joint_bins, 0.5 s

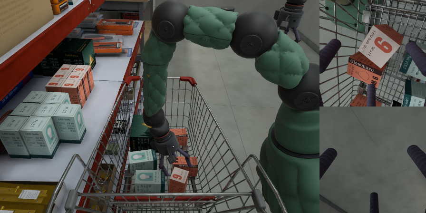R joints -31 34 6 92 -20 60 43, 492 55 1091, 0 0 -100, 0 100 0, 102. L joints 73 34 24 100 -13 29 -19, 130 463 730, -14 -40 -91, -67 71 -21, 96. Torso joints 264. Camera -471 515 1474, 80 3 -60, 6 -100 2

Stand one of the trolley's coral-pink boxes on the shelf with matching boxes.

128 128 128 128 128 128 128 255 131 139 135 124 127 112 132 240 128
